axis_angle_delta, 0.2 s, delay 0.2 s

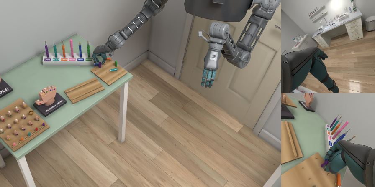R 191 -599 818, 1 0 -100, -16 -99 0, 18, tips 15 30 124, 24 64 125, 6 63 125, -10 40 66. L 459 -3 1137, 0 0 -100, -100 0 0, 96, tips 15 12 123, 21 -106 124, 4 -106 125, -13 -107 122. Base. Camera 1638 -170 2301, -65 -7 -76, -19 98 7

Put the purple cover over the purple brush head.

right position: 0.0 0.0 -0.7; gripper: 1.8; thumb: 0.0 0.0 0.0; index: 0.0 0.0 0.0; middle: 0.0 0.0 0.0; ring: 0.0 0.0 -0.1
left position: 0.0 0.0 0.0
